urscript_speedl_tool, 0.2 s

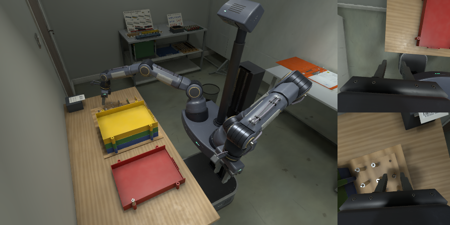R -496 884 1160, -28 96 -7, -24 0 97, 36. L 214 696 423, -12 99 -6, -44 0 90, 40. Base. Camera 977, 0 65 76, 100 0 0

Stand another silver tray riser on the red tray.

speedl(in_tool([-0.021, -0.004, 0.078, 0.00, 0.00, 0.00]), a=5) # right
rq_move(173) # right
speedl(in_tool([0.000, 0.000, 0.000, 0.00, 0.00, 0.00]), a=5) # left
rq_move(163) # left
set_base([0.000, 0.000, 0.00])
